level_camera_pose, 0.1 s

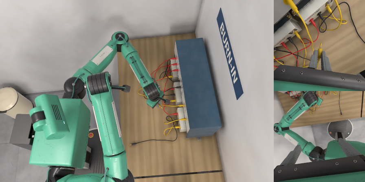R -194 961 404, -2 97 26, 6 26 -96, 110. L 25 1453 512, 19 98 -5, -66 9 -74, 11. Base. Camera 1611, -7 92 39, 100 8 0
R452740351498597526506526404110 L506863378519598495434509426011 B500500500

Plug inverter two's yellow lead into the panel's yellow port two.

L516859370529596498464509407000
